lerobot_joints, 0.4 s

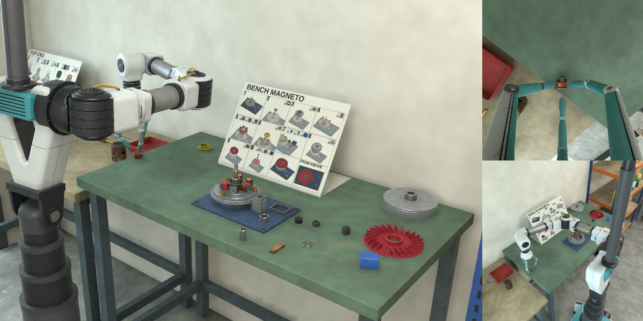R joints 90 8 -86 76 -95 94 65, 531 110 49, -1 -1 -100, -100 -4 1, 39, tips 0 -26 199, 23 13 199, -22 12 199. Torso joints 314. Base. Camera -921 -1222 791, 79 49 -38, 53 -85 1
{"j1.pos": 89.8, "j2.pos": 8.4, "j3.pos": -85.7, "j4.pos": 76.1, "j5.pos": -94.7, "j6.pos": 93.5, "j7.pos": 65.1, "grip.pos": 22, "thumb_x.pos": 0.0, "thumb_y.pos": -25.6, "thumb_z.pos": 199.0, "index_x.pos": 22.8, "index_y.pos": 12.9, "index_z.pos": 199.1, "middle_x.pos": -22.2, "middle_y.pos": 12.5, "middle_z.pos": 199.0, "t1.pos": 313.9, "forward.pos": 0.0, "left.pos": 0.0, "turn_left.pos": 0.0}

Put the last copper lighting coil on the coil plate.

{"j1.pos": 89.2, "j2.pos": 8.0, "j3.pos": -85.8, "j4.pos": 76.1, "j5.pos": -95.6, "j6.pos": 92.4, "j7.pos": 66.1, "grip.pos": 22, "thumb_x.pos": 0.0, "thumb_y.pos": -25.9, "thumb_z.pos": 198.9, "index_x.pos": 22.6, "index_y.pos": 13.0, "index_z.pos": 199.1, "middle_x.pos": -22.1, "middle_y.pos": 12.5, "middle_z.pos": 199.1, "t1.pos": 313.9, "forward.pos": 0.0, "left.pos": -0.1, "turn_left.pos": 0.0}
